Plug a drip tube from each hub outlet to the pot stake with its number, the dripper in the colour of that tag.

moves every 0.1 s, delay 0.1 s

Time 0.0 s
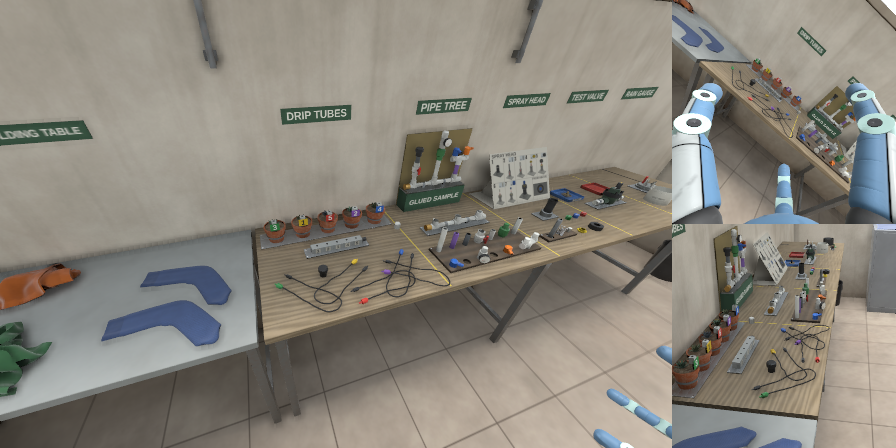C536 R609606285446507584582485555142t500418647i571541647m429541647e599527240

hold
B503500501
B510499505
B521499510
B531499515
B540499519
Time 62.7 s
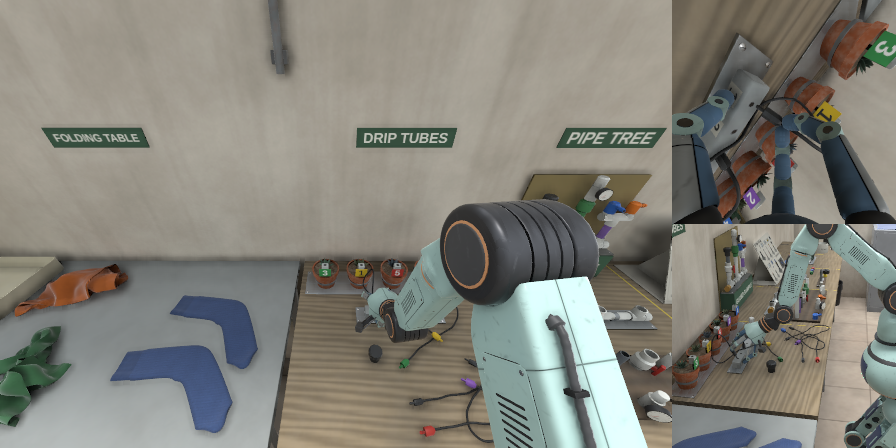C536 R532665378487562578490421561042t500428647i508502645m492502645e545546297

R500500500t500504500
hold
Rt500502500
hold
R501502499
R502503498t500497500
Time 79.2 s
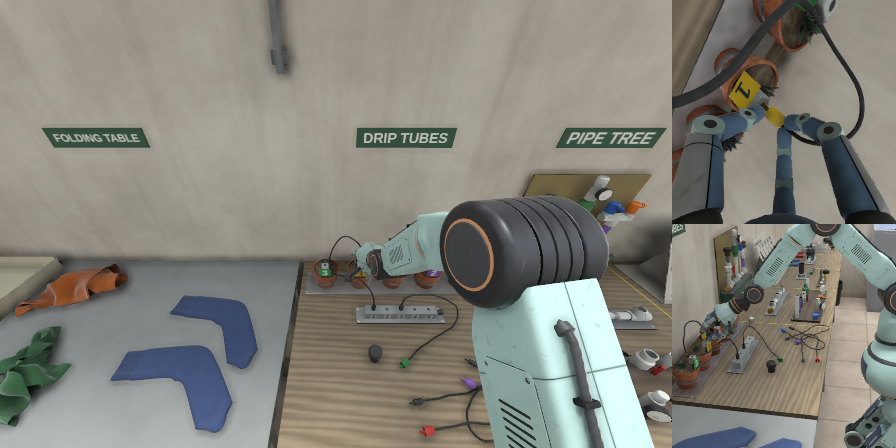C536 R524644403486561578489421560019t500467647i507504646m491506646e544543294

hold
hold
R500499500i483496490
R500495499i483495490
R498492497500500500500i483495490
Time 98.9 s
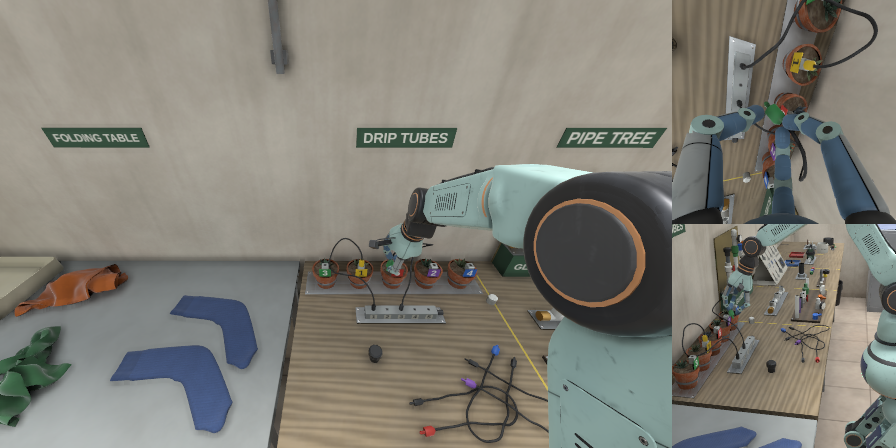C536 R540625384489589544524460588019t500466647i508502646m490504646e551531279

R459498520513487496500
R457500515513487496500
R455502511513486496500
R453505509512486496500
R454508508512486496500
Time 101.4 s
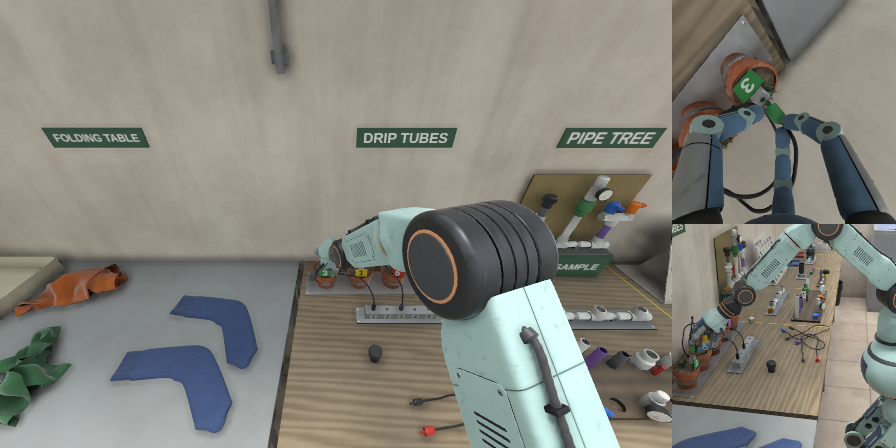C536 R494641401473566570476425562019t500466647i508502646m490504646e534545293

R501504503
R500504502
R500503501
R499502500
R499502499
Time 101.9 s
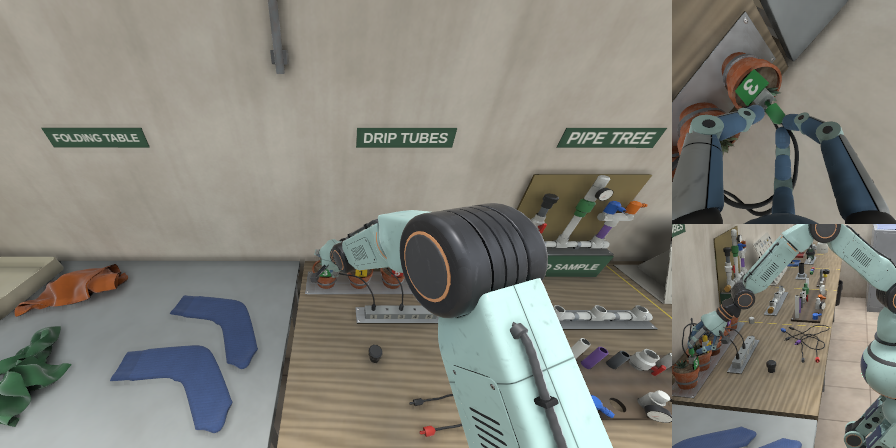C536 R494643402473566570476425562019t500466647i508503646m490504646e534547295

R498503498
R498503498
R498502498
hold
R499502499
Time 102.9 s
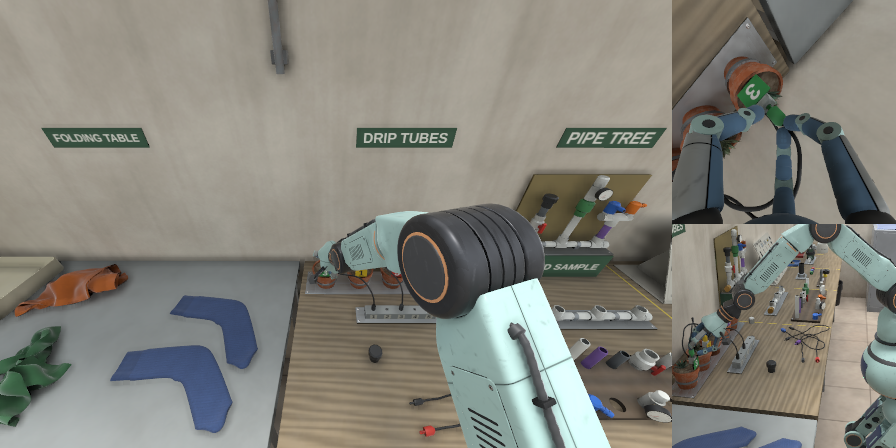C536 R493644401475571565474430566020t500466647i508504646m490505646e533548296

R499500502483499494500
R499501502483497493500
R499501502484497493500i495497497
R500501502484496493500
R500502502484495493500
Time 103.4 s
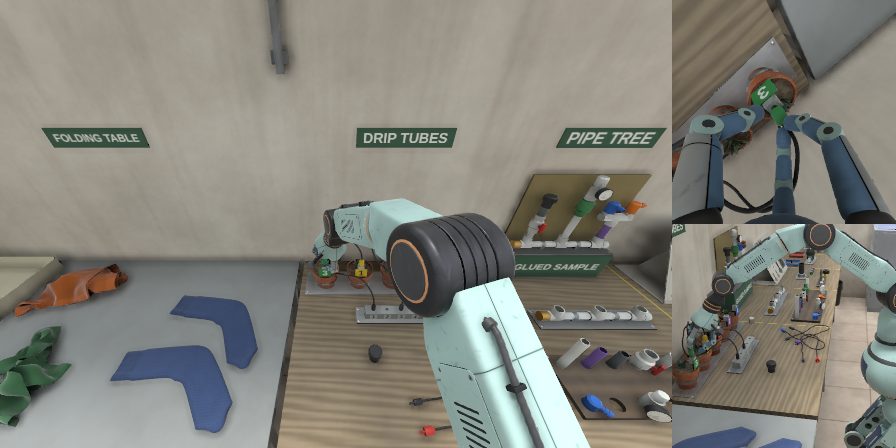C536 R493644402482590541464456582019t500466647i507504646m490505646e531556301

R500502502484493492500
R500502502486491492500
R499502502488489493500
R500503502490488495500i492496496
R500507501494492497500i489495493
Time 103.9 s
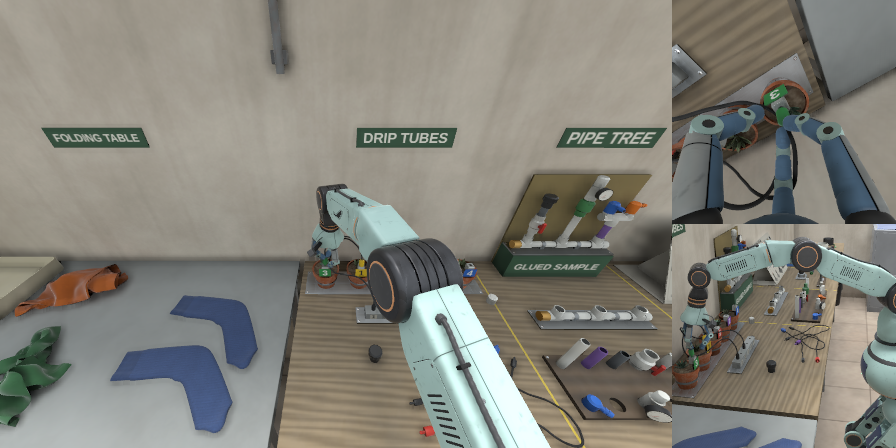C536 R493643402491598515447482583019t500466647i507503645m490504646e526577311

R499511501i485493490
R499512499i482492488m505499499
R500512498i481492487
R501513497i481492487
R502514496i481492486
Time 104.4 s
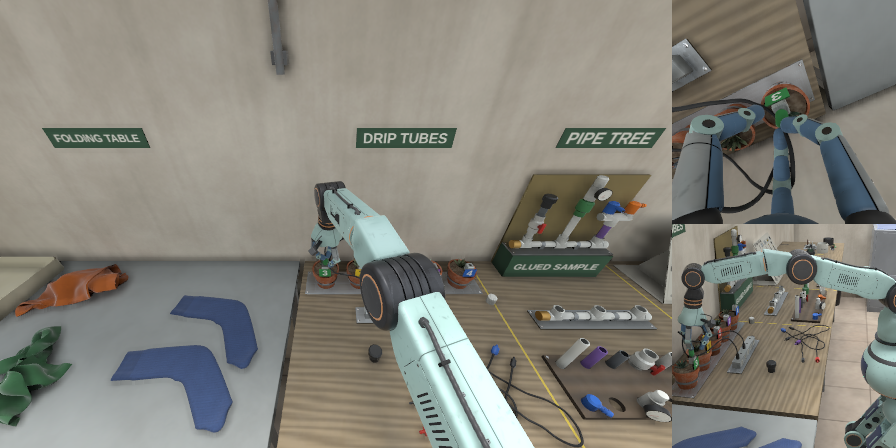C536 R493644402491599512443485581018t500466647i504502643m487502646e526579313

R503515497i481492487m509500498
R504515499498500499500i483492488
R504516501
R503517503
R501518502
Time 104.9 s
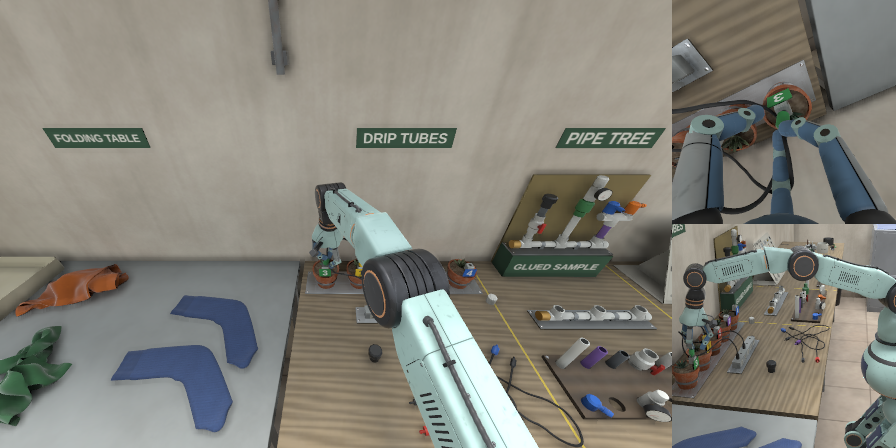C536 R493645402491599513442484580019t500466647i500502641m484503647e526577312

R499518501i504500503
R498517499i510504507
Ri516507510
R498517498i518508510
R498517499i518509510
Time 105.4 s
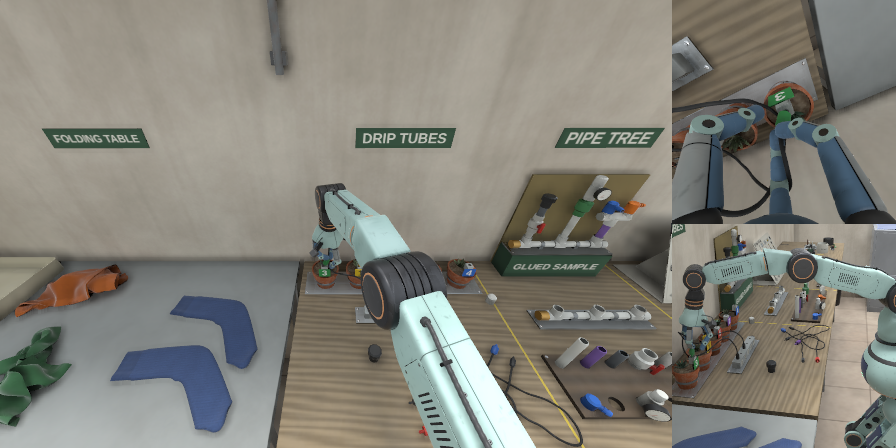C536 R494645403492599513443485580018t500466646i499499639m484500647e526578313

Ri518510510
hold
hold
R497508501t500505500i512508509m504505500
R496502501i512508509
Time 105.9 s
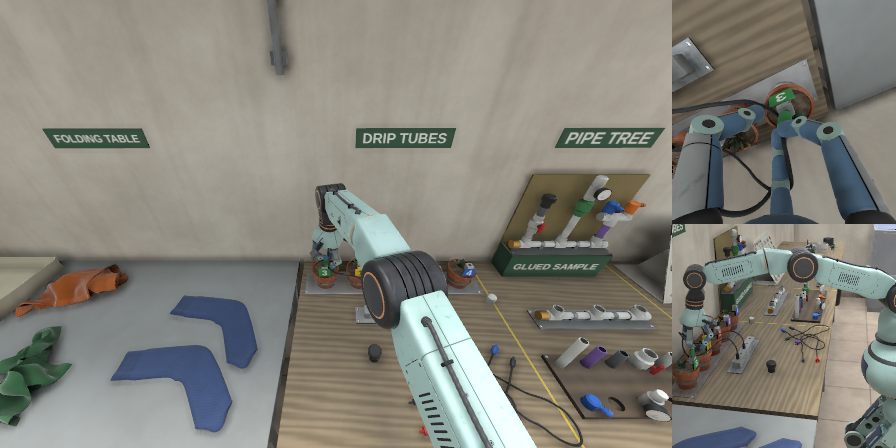C536 R494646402492599513443485580017t500466646i501500638m486501647e526578313

R496501502t500505500
R497503501t500505500
R498505501t500505500
R498502501t500505500i503501501
R497502501t500505500
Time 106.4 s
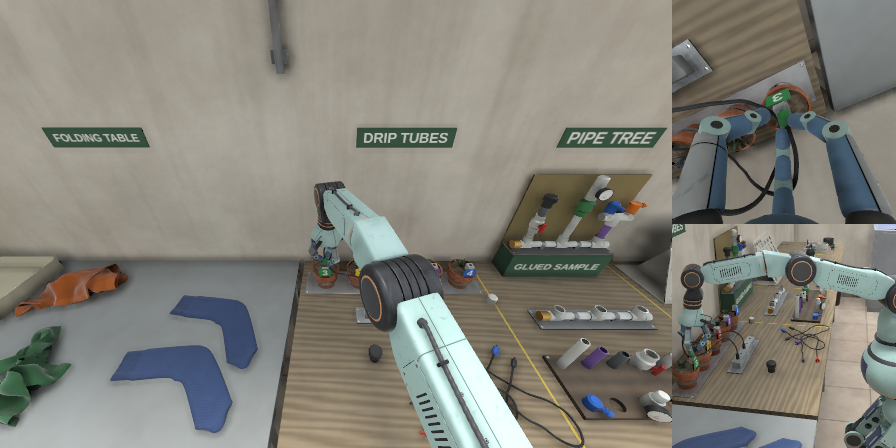C536 R493645402492599511443486581019t500474646i512508646m489505647e525581312

Rt500505500m501501500
Rt500505500
R499502500t500505500
Rt500505500
Rt500505500
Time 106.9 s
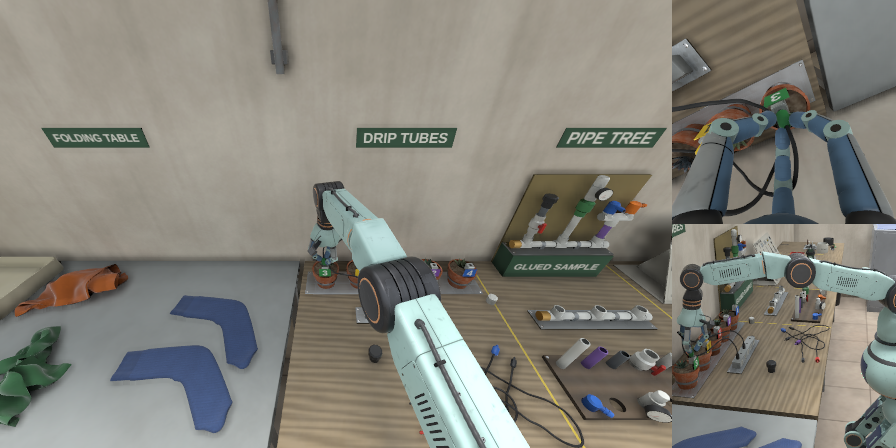C536 R492645402492599511443486581014t500483646i514508647m489504646e525583313

Rt500505500
Rt500505500
Rt500505500
Rt500505500
R498503501t500504498i494496497m507498497
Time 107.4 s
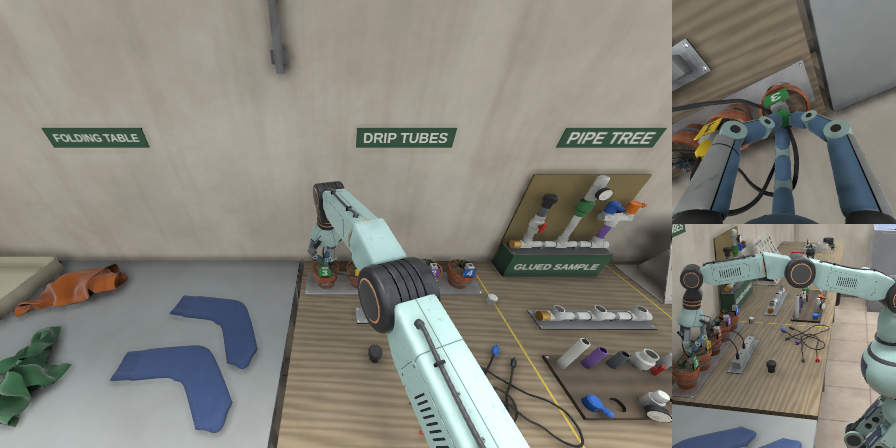C536 R492645402492599511443486581010t500490647i514508647m489505647e525582313

R497504502t500505497i491495496m509496496
R497505501t500505497
R497506498
R499507497
R500508496
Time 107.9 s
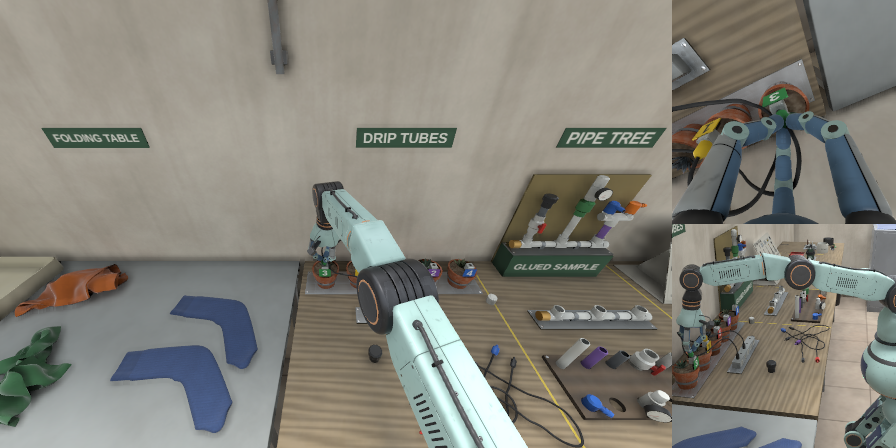C536 R492645403492599512443486581006t500491646i511506645m490506646e525582313

R501509497
R502510499
R502511501
R501512503
R499513503
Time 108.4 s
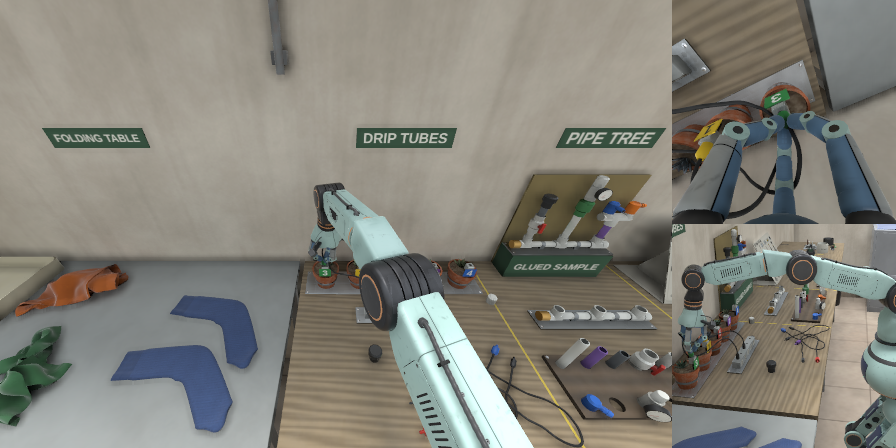C536 R493645403491599512443485580006t500492646i512506645m490506646e525581313

R498514502
R498514500
R499514499
hold
hold
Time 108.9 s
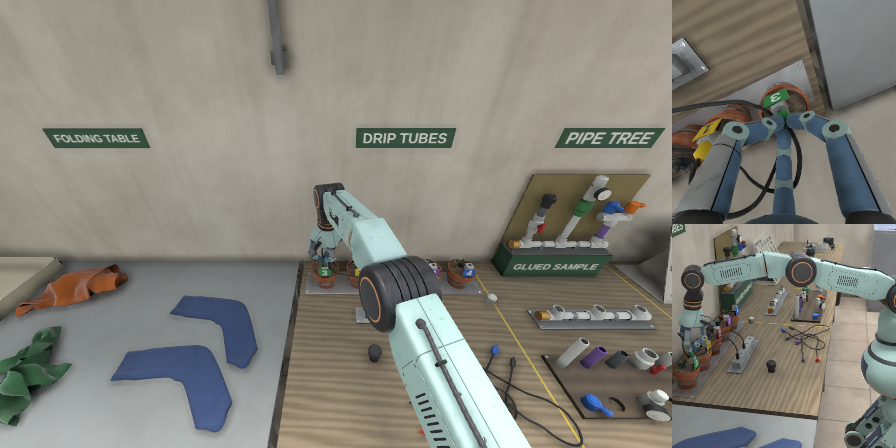C536 R492646403491599513443485580006t500492646i512506645m490506646e525581313

hold
R499511500
R499507500
R500504500
R500502500
R501499500
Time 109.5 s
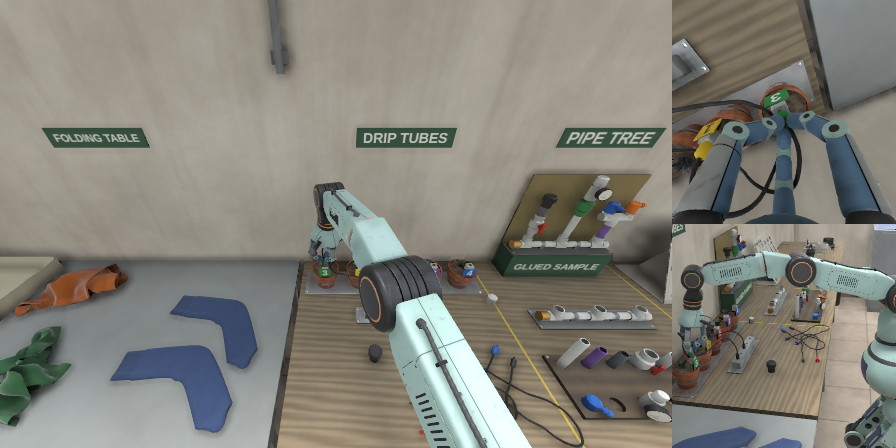C536 R493645402492599512442486581006t500491646i511506645m490506646e525581313

R501498500
hold
hold
R502500498
R504501497
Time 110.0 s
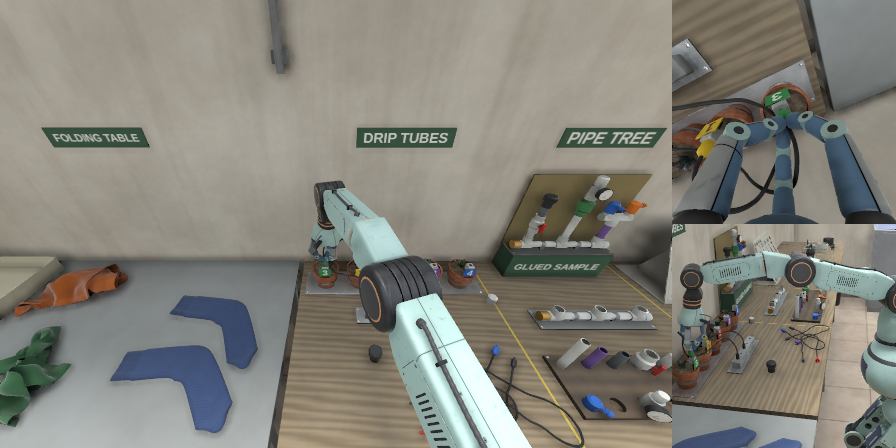C536 R493645402492599511443486581003t500493645i511505645m490505646e526580312

R504502497
R502504498
R500505499
R499506499
R499507500
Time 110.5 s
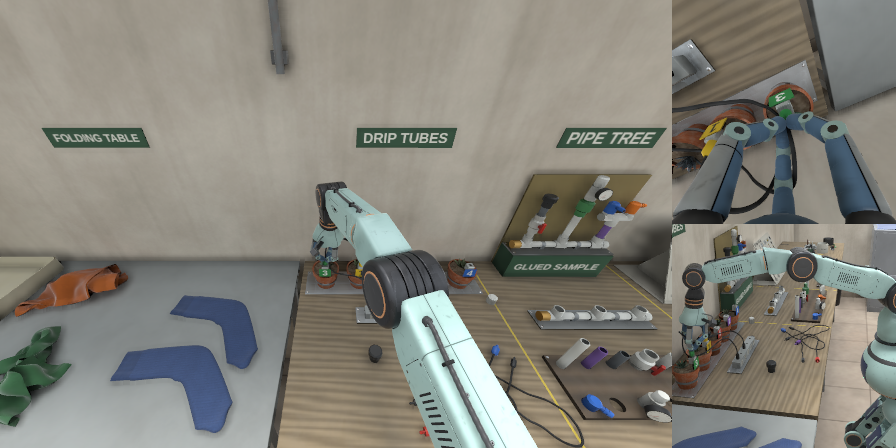C536 R494645401492599512443486581003t500494645i510505645m490504646e526578312

R499507501
R500508501
R501509501
R501509499
R501509498
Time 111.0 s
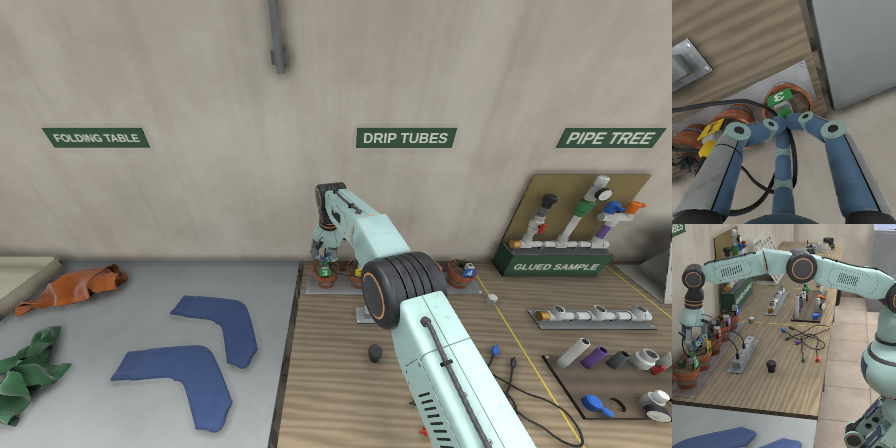C536 R494645402491599512443485581003t500494645i510505645m490504646e526579312

hold
hold
hold
R499510499
R499512499
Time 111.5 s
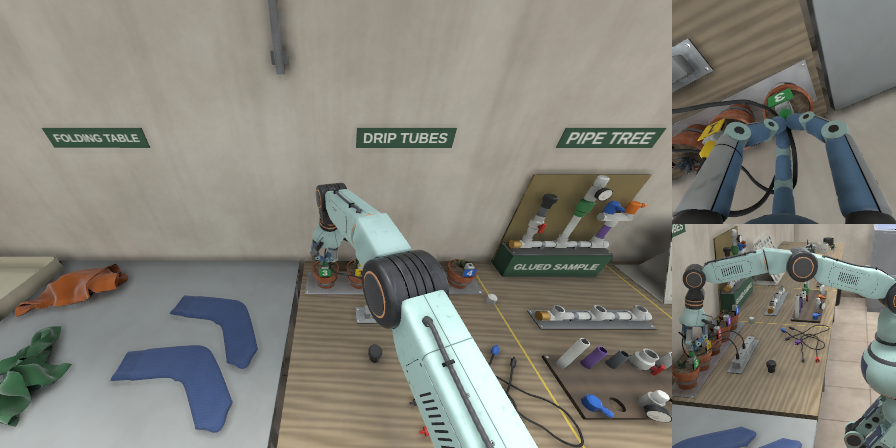C536 R494645402491599512443485581003t500494645i511506645m490505646e526578312

R499512499
R500509500
R501510499
R501511499
R501512499
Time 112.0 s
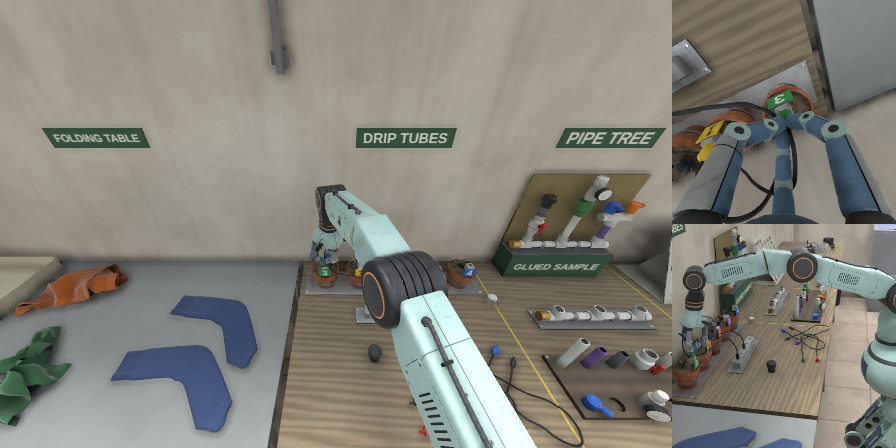C536 R494646402491599513443485581003t500494645i511506645m490505646e526578312

R500513499
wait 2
R500512499t500500499i495498498m507497497
R500511499t500495501i499500500m502500499
R500510499t500490502i503502501m496503500
R500508499t500489503i504503502m495504501
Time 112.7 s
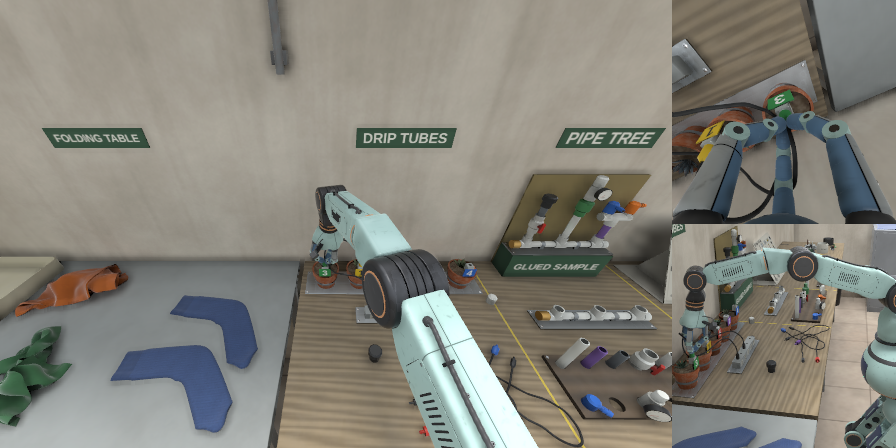C536 R494647401491599512443485581006t500492645i512507645m489505646e526578312

R500503500t500491501i504503501m494504501
R500501501t500496501i504502502m495504502
R500499501t500499500
R500496500m498503501
R500491500i499500500
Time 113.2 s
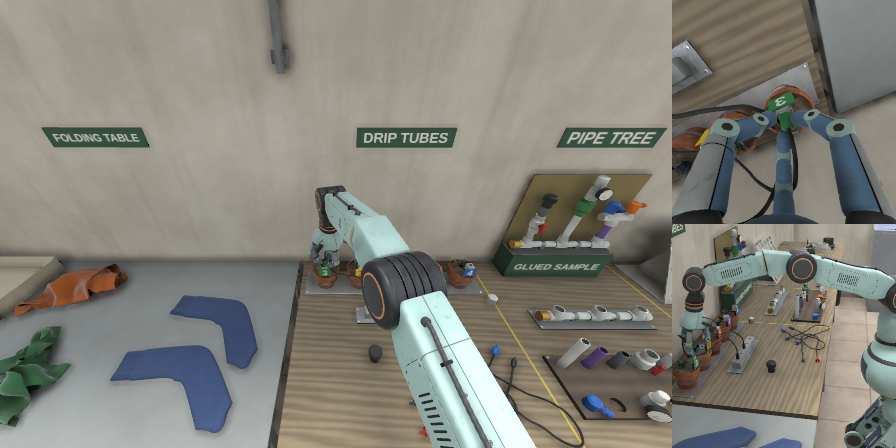C536 R494647401492599511443486581022t500482647i517509647m483509647e526578312

R501486499m499501500
R508477496499504503500
R516469491497509506500
R526469484495513508500m501500500
R532474480493514508500m501499500
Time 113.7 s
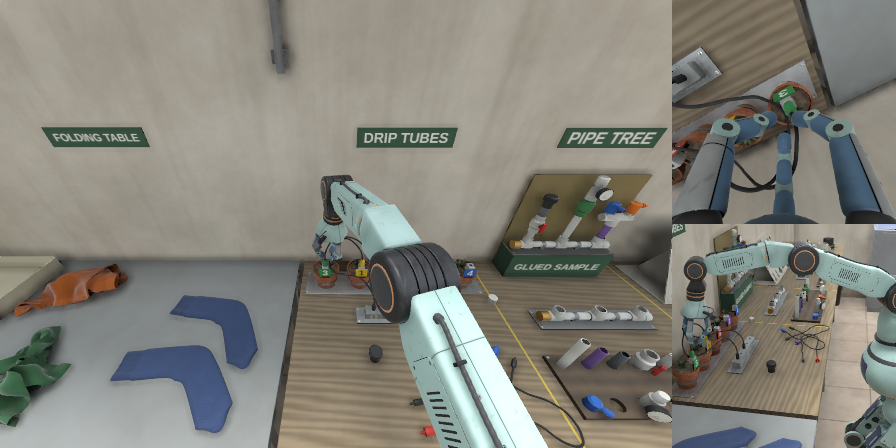C536 R497637399488599510449485585022t500482647i516509647m483510647e530571310

R536483478491515507500
R537492477490515506500m501499500
R536497478491515505500
R535499478491515505500
R535500478491516505500
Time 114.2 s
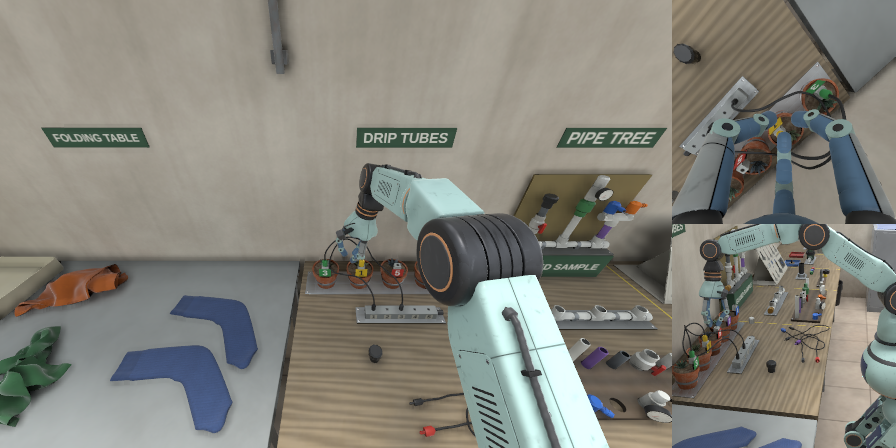C536 R515629387477597501476493597021t500482647i516509647m484510647e543553302

R535500478491516506500
R533500479492516505500
R532501480493516505500
R532501480493516505500
R532500480493516505500
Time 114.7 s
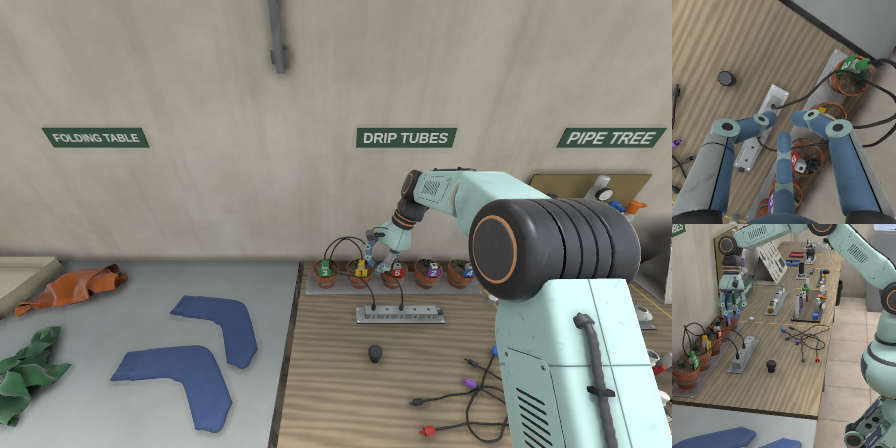C536 R533629375466594495506507600020t500482647i516509647m484509647e554544295

R532501480493517505500
R530502480493517505500
R529503481494516505500
R529504482494516504500
R529506482493516505500
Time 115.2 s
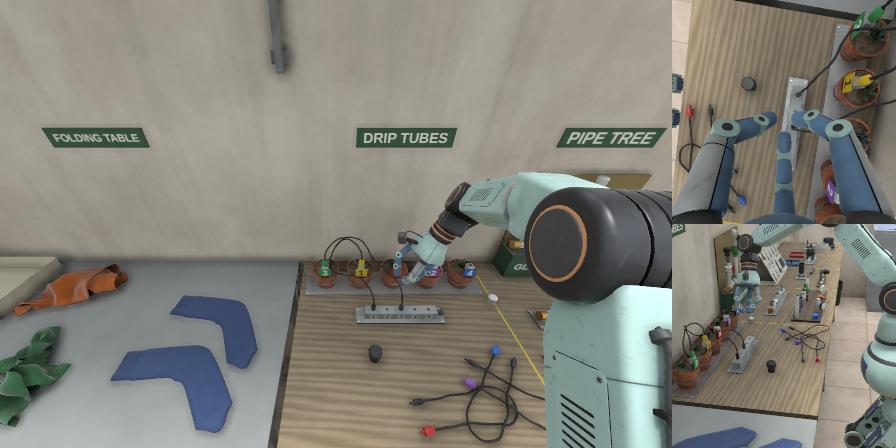C536 R550630365455589497535521591020t500482647i516509647m484509647e563538289

R528508482493517505500
R526509483494516505500
R526511483493516505500
R525513484493516505500
R524514484493517505500
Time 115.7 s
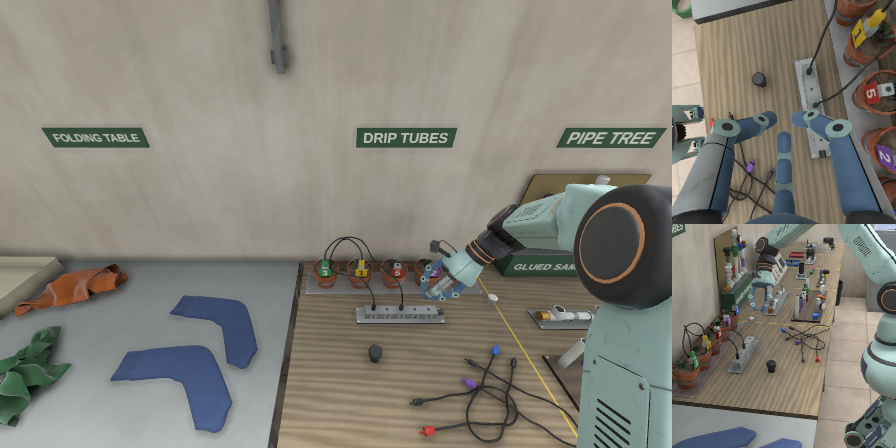C536 R566635354445584502560537571020t500482647i516509647m484509647e573537285

R523515485493516505500
R523516485493516505500
R522518485493516506500
R521519486493516506500
R521519486493516506500
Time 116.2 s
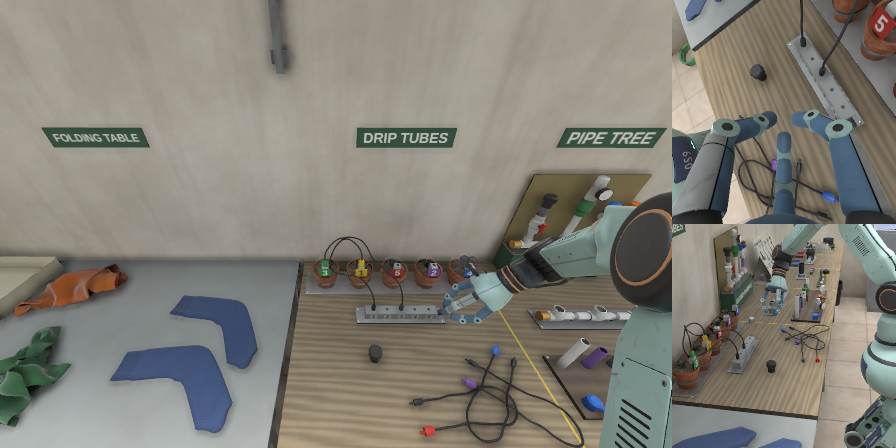C536 R577642347439579509572551547020t500482647i516509647m484509647e580538284

R521519486493516506500
R521519486494516505500
R521519486494516506500
R521519486494516506500
R521519486493516506500
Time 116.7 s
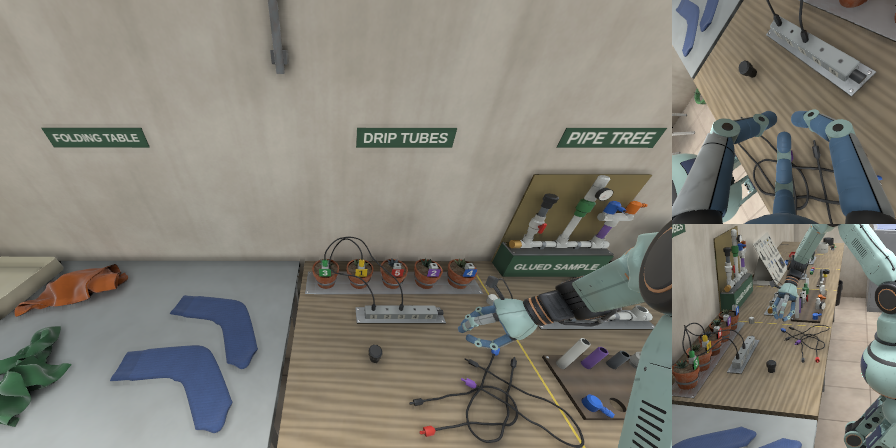C536 R589652340434573519575564517020t500482647i516509647m484509647e590543284

R520519486493516506500
R520519486494516506500
R521520486494517506500
R521519486494517506500
R521520485495517506500
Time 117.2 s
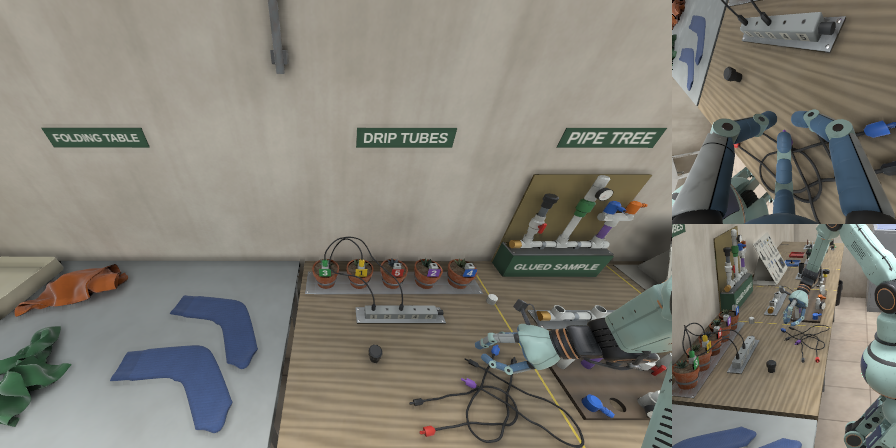C536 R600663333433568531567573487020t500482647i516509647m484509647e601549283

R520519485495516505500
R516514489496512504500
R511510493497508503500
R506506496498505502500
hold
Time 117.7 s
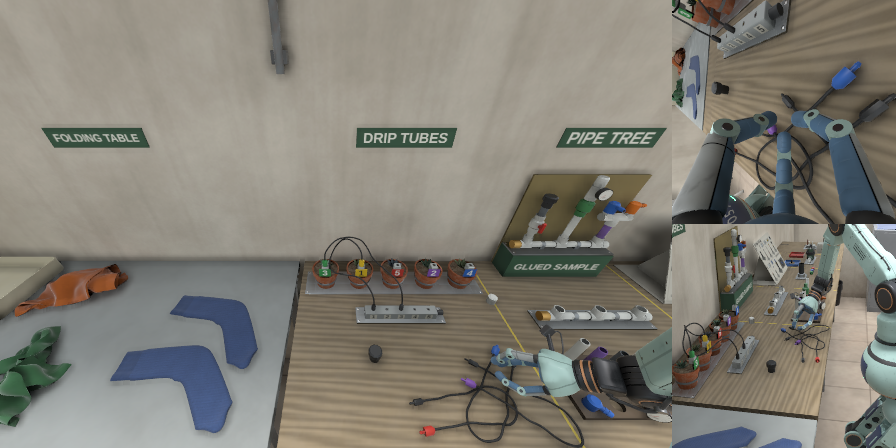C536 R610671326436564543554577465020t500482647i516509647m484509647e611556280

R500500500
hold
R500500500
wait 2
R495502504499501499500
R489504509498501497500
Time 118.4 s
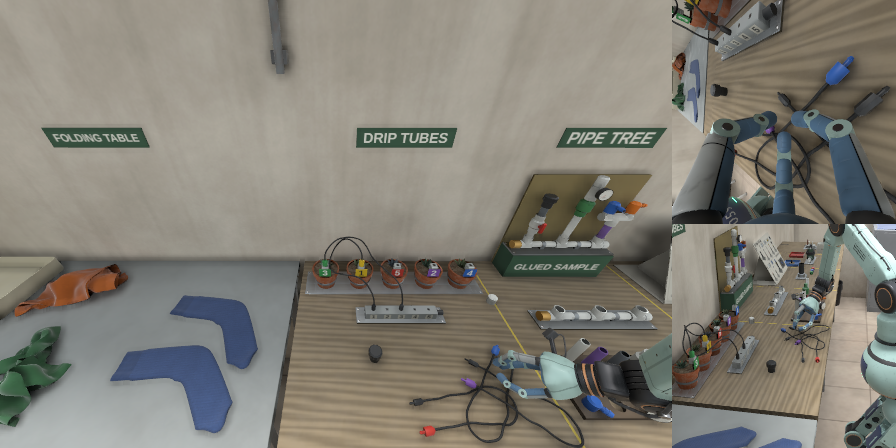C536 R610672326437564543553576463020t500482647i516509647m484509647e611556280

R482507513498501496500
R479509516497502495500
R484511512497502496500
R490512508
R496513504
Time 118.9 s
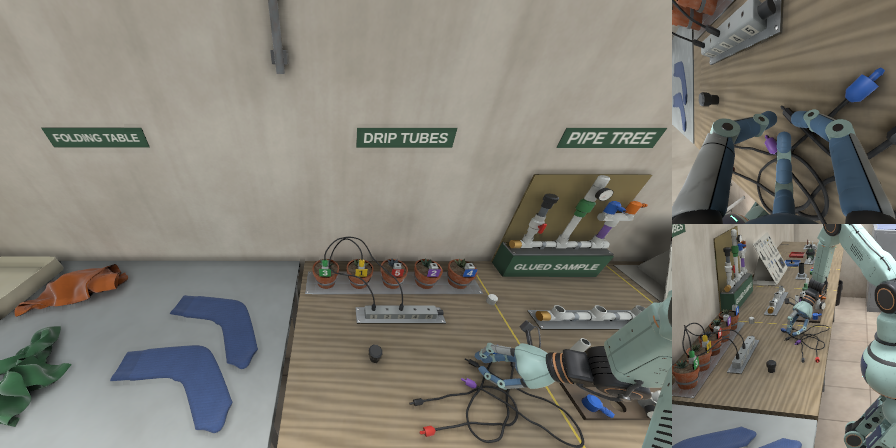C536 R602677333443570542557571458020t500482647i516509647m484509647e605555285

R499512501
R503507497
R506503495
R507501495
R506501496
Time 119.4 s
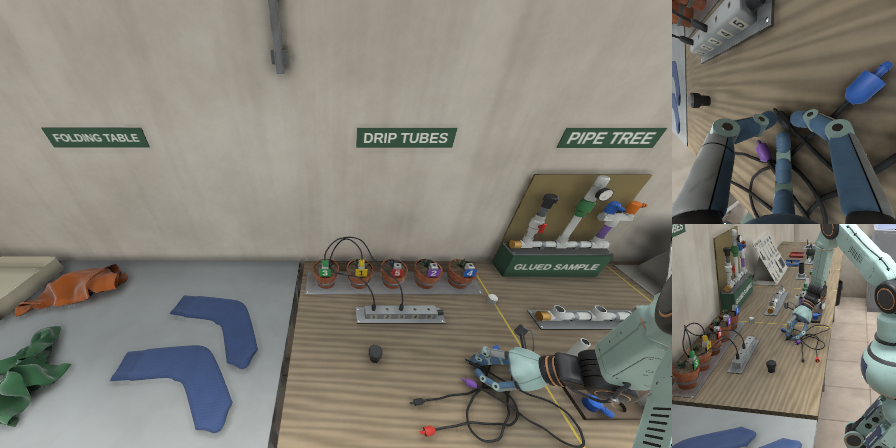C536 R603681332443570542557571458019t500482647i515508647m484508647e607558286

hold
R499502500m501502500
Ri501502500
R499501501
Ri501503500m500503500
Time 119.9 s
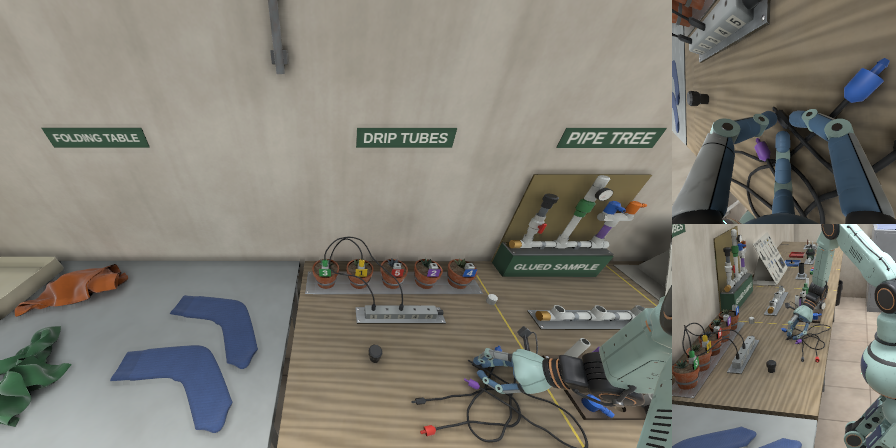C536 R603681332443570542557571458019t500482647i515507646m485507646e608558286

Rm500504500
Ri501503501
hold
Ri502503502m500504501
hold
Ri502504502
R500497500m500504501
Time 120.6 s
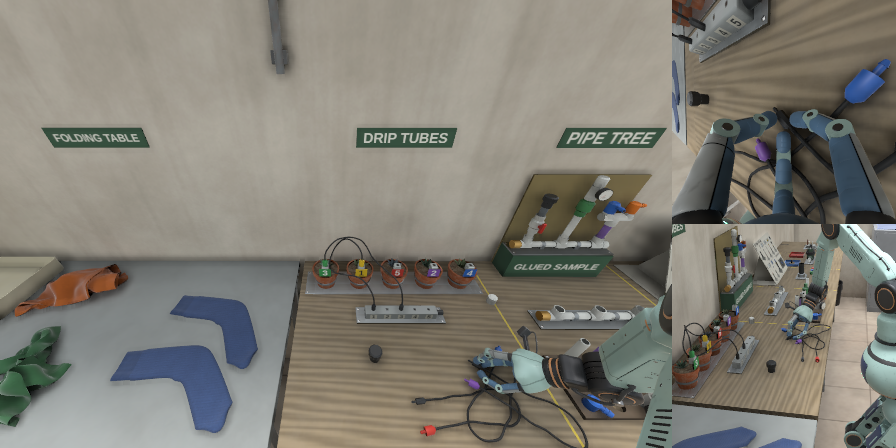C536 R603681332443570542557571458019t500482647i515508646m485508646e608558286

R500492500
R503491498i501502501
R506493496i500498499m499500500
R505500497m499498500
R502507499i499498499m500497500
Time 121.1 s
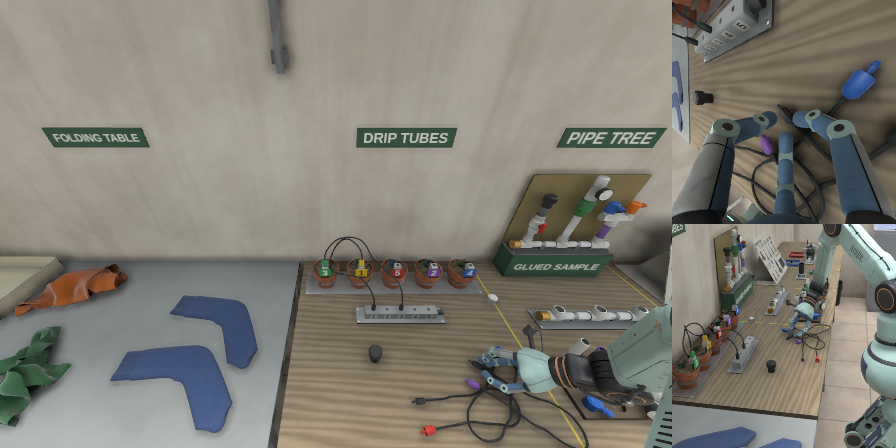C536 R605678331443570542557571458022t500482647i516510647m485511647e607556284

R501509500
R500508500
R500505500
hold
Rm501502500
hold
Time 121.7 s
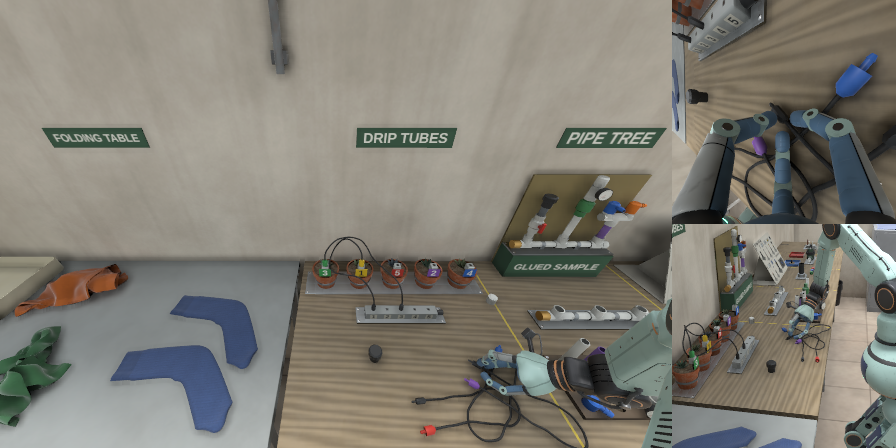C536 R605681331443571542557571458019t500482647i516508646m484507647e609558285

Rm501503500
Ri499502501
Ri499503501m501504500
hold
Rt500490500i499501500m508497500
Rt500486500i489495497m511496498
Rt500486500m512495497
Rm510496496
hold
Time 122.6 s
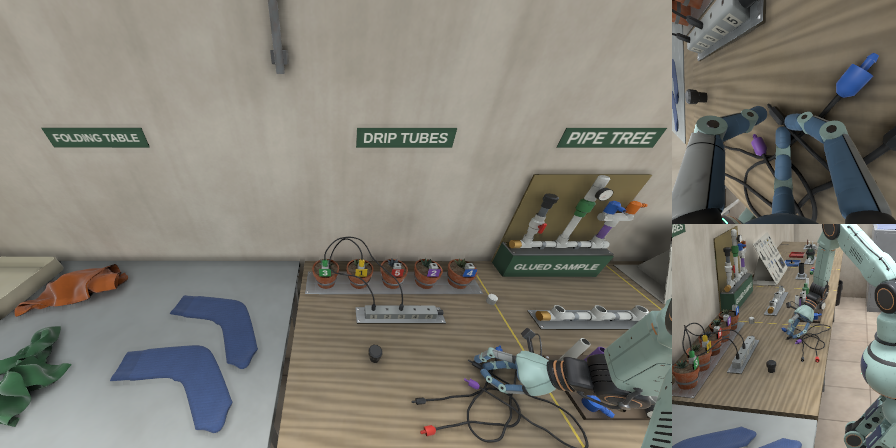C536 R605681330443571542557571458019t500468647i509504645m491503646e609559285

hold
hold
hold
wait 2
R508495504
R516489509500500499500
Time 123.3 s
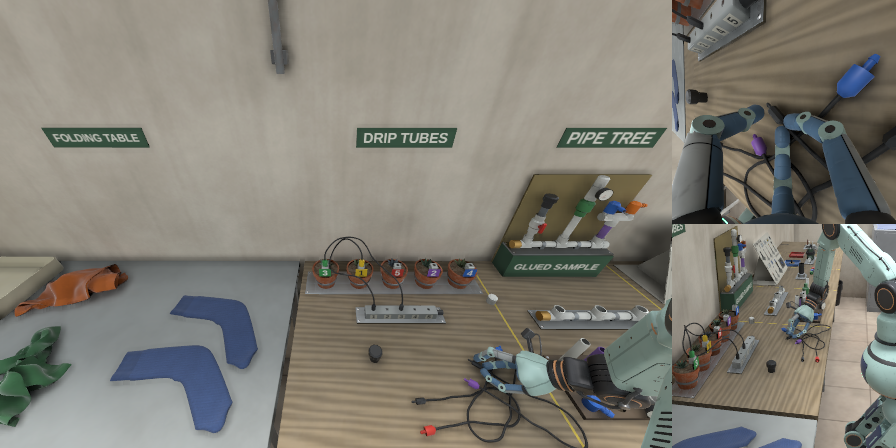C536 R605681331443570542557571458019t500466647i509503645m492502646e609559285

R521485511501498493500
R522484512502496488500
R522483513503494485500
R522484514503494484500
R522484514503494483500
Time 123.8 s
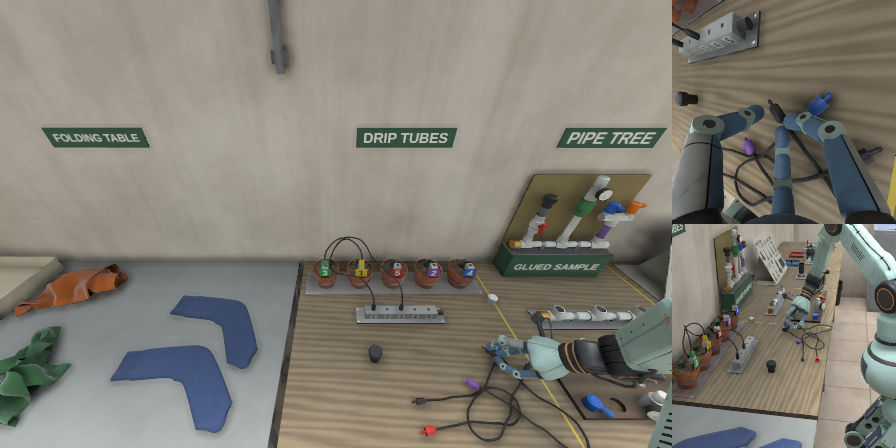C536 R616674336452577541569563463019t500466647i509503645m492502646e606554283

R521485515503494484500
R520485517503493484500
R520486518503493484500
R521486519503494484500
R520487520503494484500
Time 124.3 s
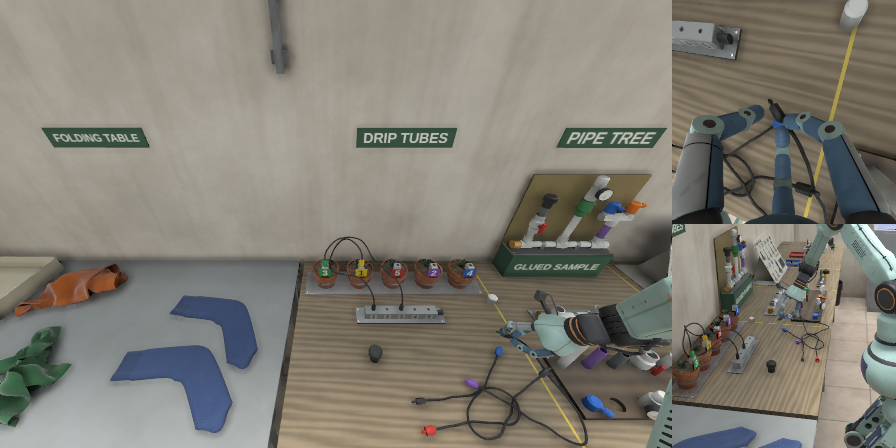C536 R629665346474587541590538477019t500466647i509503645m492502646e599547282

R518486522503493484500
R515486523503493484500
R511484526504493484500
R506483527504492485500
R498482526503491486500
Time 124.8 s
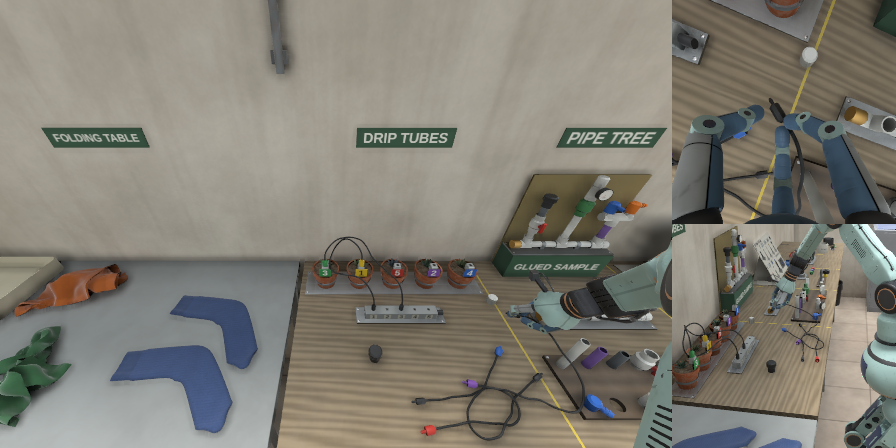C536 R638658357493590544599513490019t500466647i509503645m492502646e595545283

R493481526503491486500
R487481525504490486500
R483483523503490487500
R484487518502492489500
R488491512502494493500
